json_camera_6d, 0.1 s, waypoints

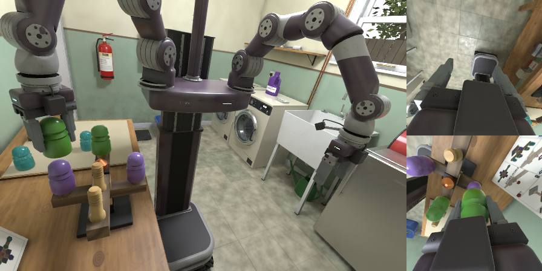R -349 11 442, -14 88 45, -48 33 -81, 55. L 389 125 574, -15 88 45, -90 7 -43, 94. Base. Camera 1351, 15 -88 -45
{"right": {"position": [-0.349, 0.011, 0.442], "rotation": [0.865, 0.331, -0.377, -0.481, 0.334, -0.811], "gripper": 0.055}, "left": {"position": [0.389, 0.125, 0.574], "rotation": [0.407, 0.472, -0.782, -0.901, 0.068, -0.428], "gripper": 0.094}, "base": [0.000, 0.000, 0.000]}

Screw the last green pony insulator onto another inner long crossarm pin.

{"right": {"position": [-0.336, -0.005, 0.433], "rotation": [0.865, 0.332, -0.376, -0.481, 0.334, -0.811], "gripper": 0.044}, "left": {"position": [0.390, 0.126, 0.573], "rotation": [0.407, 0.472, -0.782, -0.901, 0.067, -0.429], "gripper": 0.094}, "base": [0.000, 0.000, 0.000]}
